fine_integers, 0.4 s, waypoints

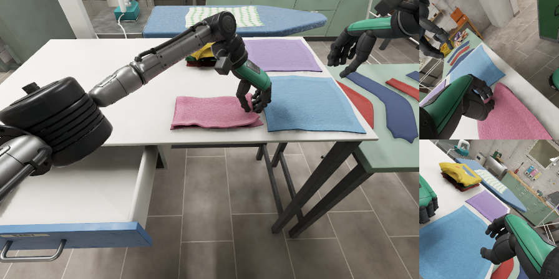R 599 -323 1021, 7 9 -99, 98 18 8, 31, tips 15 24 124, 21 70 125, 4 70 125, -13 70 122, -28 72 109. L 560 -110 917, 0 5 -100, 8 100 5, 4, tips 17 -43 120, 22 -62 125, 4 -63 124, -13 -60 122, -27 -62 109. Base. Head 0 42. Camera 140 0 1283, 65 0 -76, 0 -100 0
59897,-32344,102065,-20062,-24059,-1694,3141,1510,2390,12438,2131,7027,12522,393,7034,12528,-1287,7000,12173,-2777,7226,10920,56039,-11045,91686,1287,31358,725,430,1742,-4321,12003,2197,-6186,12475,385,-6316,12420,-1295,-6004,12184,-2736,-6172,10949,0,0,0,-17,7336

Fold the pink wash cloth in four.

59928,-32339,102041,-20062,-24057,-1687,3166,1539,2450,12437,2127,6987,12519,396,7042,12525,-1283,6963,12168,-2766,7168,10921,56065,-10800,91516,1282,31374,763,0,2004,-6846,10685,1961,-4090,11679,436,-5085,12048,-1299,-5558,12198,-2733,-5752,10950,2,6,2,-26,7336
